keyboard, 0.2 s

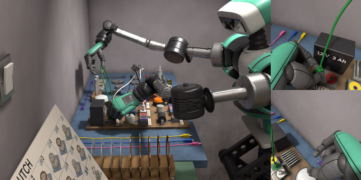R -171 423 1670, 22 90 -37, -87 1 -50, 12, tips 15 28 125, 15 65 125, 6 43 74, -10 40 66, -22 39 60. L -99 545 1452, -40 77 49, 78 1 63, 0, tips 18 -37 124, 16 -57 125, 7 -45 63, -10 -43 56, -22 -41 51. Base. Camera 591, 0 29 96, 100 2 0

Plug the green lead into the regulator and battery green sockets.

R> x1 L> f4 s1 e8
